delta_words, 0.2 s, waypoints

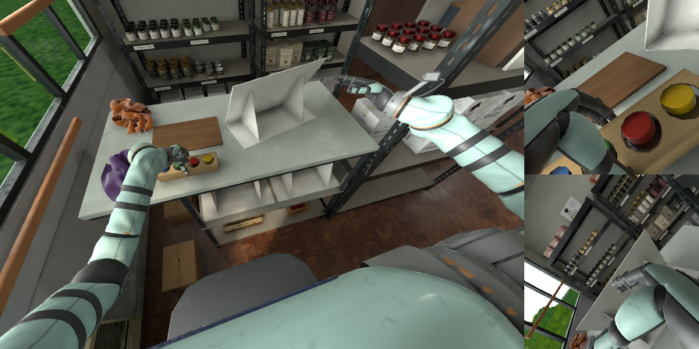R 222 246 462, -99 -10 13, 11 22 97, 81, tips 13 -10 103, 18 89 104, 3 90 105. L -278 537 434, 21 97 15, 27 9 -96, 62, tips 9 11 103, 18 -63 105, 3 -64 105. Base. Camera 585, 1 82 57, 100 -1 0

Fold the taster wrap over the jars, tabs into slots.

R right 0 L left 1 down 6 away 4 tipnear 6 tipright 1 close 16t499493502i500502501m500503500 B500500500
